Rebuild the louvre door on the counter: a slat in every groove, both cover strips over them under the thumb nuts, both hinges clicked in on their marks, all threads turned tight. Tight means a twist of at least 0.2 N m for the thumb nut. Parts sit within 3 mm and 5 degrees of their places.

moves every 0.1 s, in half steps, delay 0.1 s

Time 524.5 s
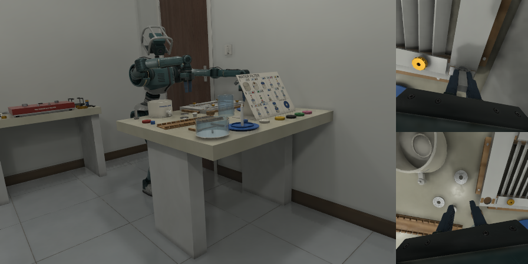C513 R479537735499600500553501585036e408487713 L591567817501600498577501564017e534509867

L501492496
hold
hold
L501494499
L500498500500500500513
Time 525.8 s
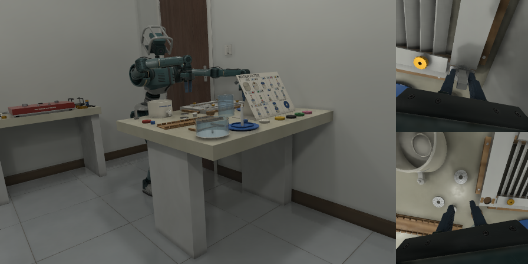C513 R479537735499600500553501585036e408487713 L591565816500600499577501564030e534509867

L491424503e503462511
L463424505e502468540
L435438511e501476566
L424452510
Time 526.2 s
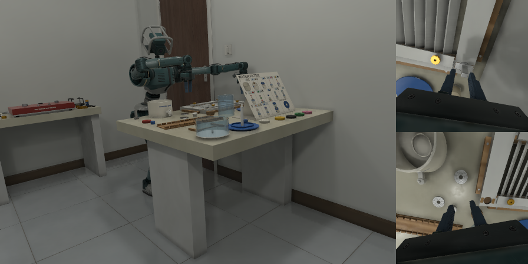C513 R479537735499600500553501585036e408487713 L584549817501600499577500564030e535501875

L426464508501500501500
L443478505
L465486504
L480492503
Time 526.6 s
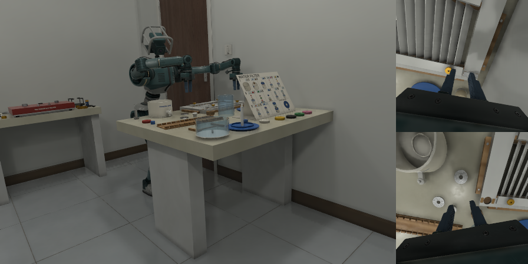C513 R479537735499600500553501585036e408487713 L572543818500600499577500564030e534499882

L490496501
hold
hold
hold
B499498497
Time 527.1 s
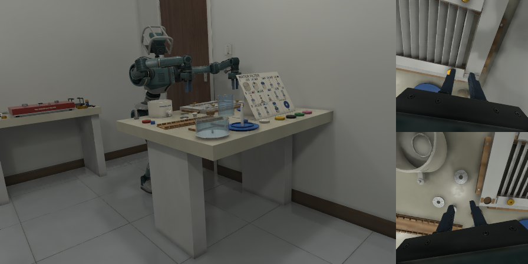C513 R479537735499600500553501585036e408487713 L571542819500600499577501564030e534499884

B496494487
B492487472
B488480457
B484475445
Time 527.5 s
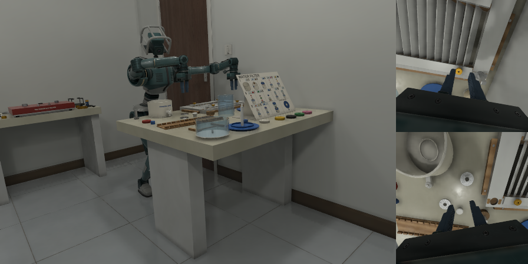C513 R470537731499600500557501582036e401487713 L566542809500600499580501560030e533499878

B480471435
B478468429
B477466425
B478466425
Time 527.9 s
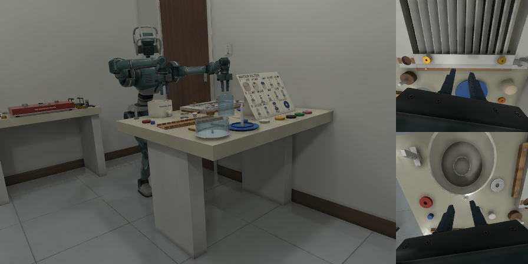C513 R434537718499600500572501570036e365487713 L543542776500600499590501543030e525499852

B479468428
B481471435
B483475444
B487480456
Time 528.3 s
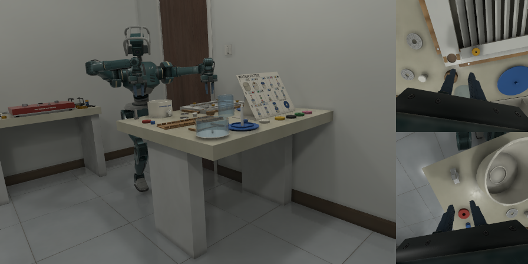C513 R394537712499600500584500554036e324487721 L512542747500600500597500524030e510499824

B491487470
B496494485
hold
hold
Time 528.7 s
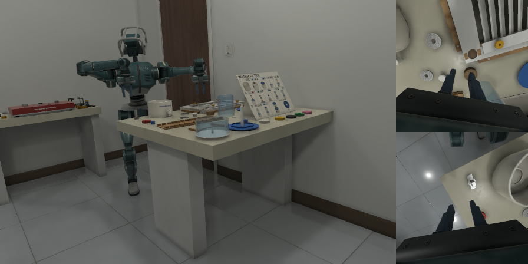C513 R379537712499600500588500547036e306487728 L500542738500600500599500517030e501499812

hold
hold
hold
hold
R486500497 L484496498500504500514
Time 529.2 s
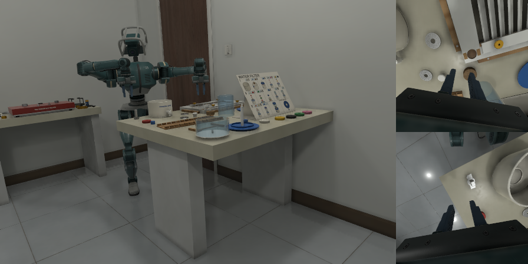C513 R379537712499600500588501548036e307487728 L500542738500600500599501517030e501499813

R466500494 L466492494500510500500
R435500488 L436484489500518500500
R411500483 L412478488500524500500
R396500479 L396478485500528500500
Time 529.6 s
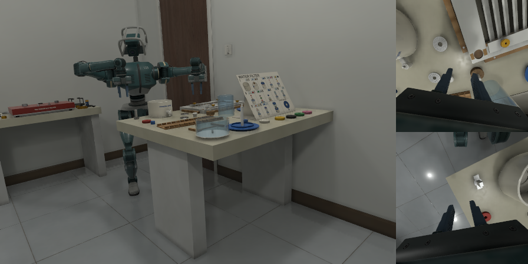C513 R370537710499600500588501548036e300488729 L491540737499600500600501508044e500499811

R390500479 L390482485500530500500
R388500480 L387486485500530500500e475486454
R391500480 L387488485500530500500
R403500480e439506540 L387494485500530500500
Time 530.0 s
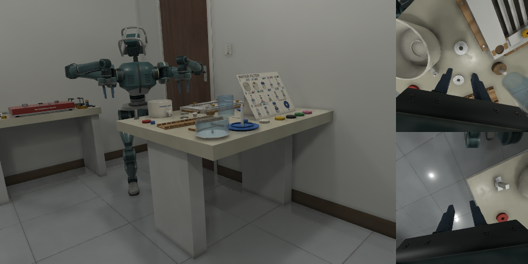C513 R347537706499600501588500548036e282491736 L468536733500600499599500486044e496497803

R417500483 L386498483501530501500
R439500489 L386500483501530501500
R460500494 L387502485499532501500
R482500496 L387502485499532501500
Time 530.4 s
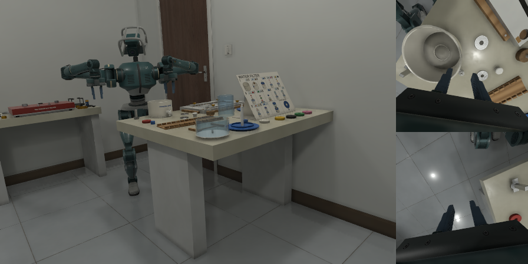C513 R331537703499600501588500548036e271492744 L444536730500600500594500465044e488496792

R493500499 L387500485500530500500
R499500499 L386504483500530500500e431490444
L387508485499532501500
L390518485500530503500
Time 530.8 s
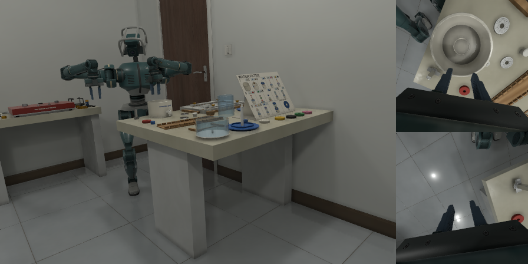C513 R330537703499600501588500548036e270493745 L420537727500600500583500445044e476496780

L390526485500530500500
L393538485500528500500
L400546486499528501500
L417554489499522501500
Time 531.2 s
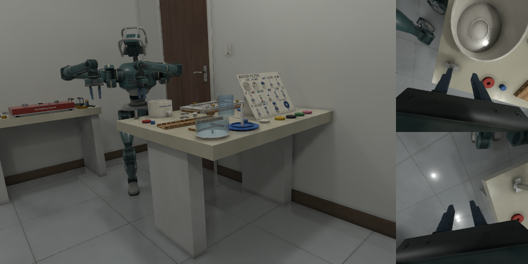C513 R330537702499600501588500548036e270493745 L397543724499600500570501428044e459497770

L436556492500518500500e446520482
L463546494500510500500
L486536497
L497522500
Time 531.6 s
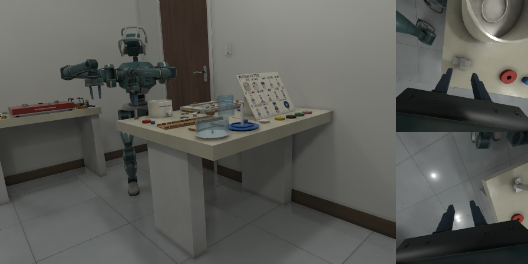C513 R330537703499600501588500548036e270493745 L386553722499600500562501421044e448502766

L500510500
hold
hold
hold
hold
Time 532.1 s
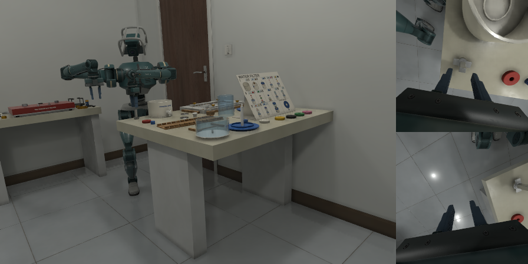C513 R330537703499600501588500548036e270493745 L386555723499600500562501421044e448504766

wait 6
L501500501
hold
hold
hold
L503512500500500500488
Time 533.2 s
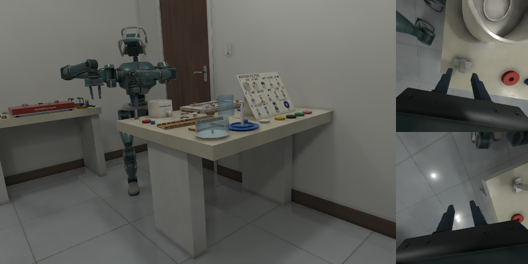C513 R330537703499600501588500548036e270493745 L386555723499600500562501421044e448504766

L504526501
L504540501
L500546500
L500550500
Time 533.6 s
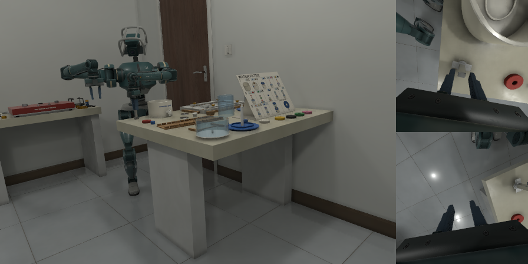C513 R330537703499600501588500548036e270493745 L386561723499600500562501421032e449506766

L500548500
L499540501500500503500
L500530500
L500518500
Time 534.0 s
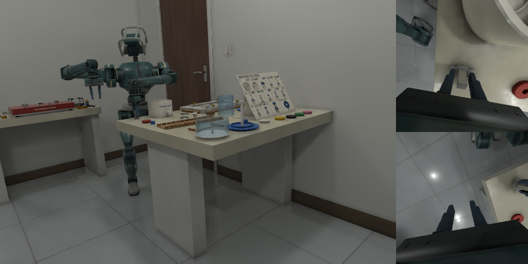C513 R330537703499600501588500548036e270493745 L386570723498600500562501421032e448512767

hold
L500502500
hold
L500500500
hold
L500500500500500500468
hold
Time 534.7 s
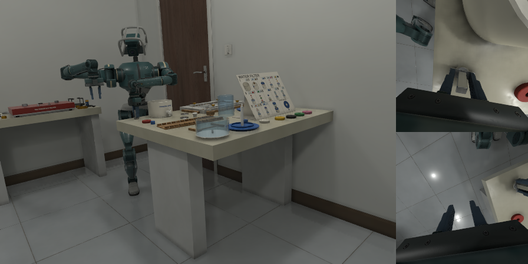C513 R330537703499600501588500548036e270493745 L386572723498600500562501421032e448513767

hold
hold
hold
hold
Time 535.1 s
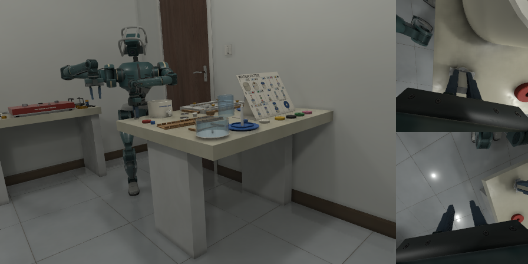C513 R330537703499600501588500548036e270493745 L386572723498600500562501421017e448513767

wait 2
L500486500
L500468500501498499500
L500442500e497464494
L501426501499498499500e506454497
L514416503499496499500
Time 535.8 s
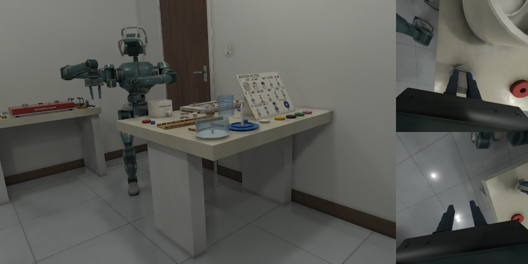C513 R330537703499600501588500548036e270493745 L386566723499600501562501422017e448510767

L532416505500494500500
L552416508501490499500
L568422512501486499500
L579430515500478500500
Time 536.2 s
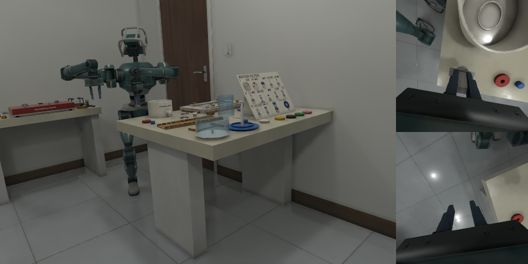C513 R330537702499600501588500548036e270493745 L393548724499600500566500425017e454501768

L588442515500472500500e570468535
L596458518500466500500
L602474518501460499500
L606490520501454499500
